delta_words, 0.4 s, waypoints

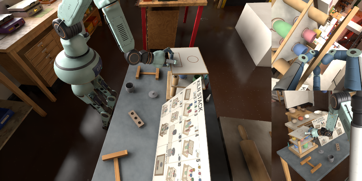R 181 492 610, 93 34 16, 33 -94 5, 10, tips 0 0 147, 17 10 109, -16 10 108. Base. Camera 705, -7 76 65, 100 9 0

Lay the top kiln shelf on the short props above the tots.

R right 20 down 12 near 6 cw 9 open 10t500516489i500497501m500499499 B500500500
